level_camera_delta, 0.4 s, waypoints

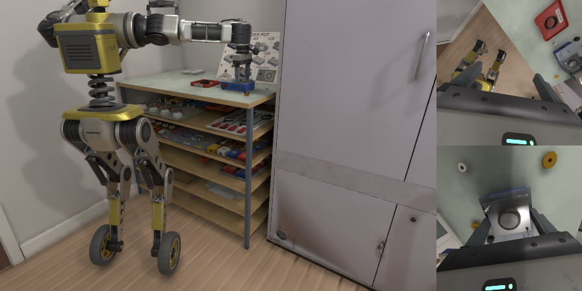R 116 246 1365, 0 100 0, -58 0 -81, 85. L -252 -10 1361, 0 100 0, 100 0 2, 110. Base. Camera 1156, -1 41 91, 100 3 0

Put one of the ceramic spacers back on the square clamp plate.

R500495500500500500512 L500500500 B500500500
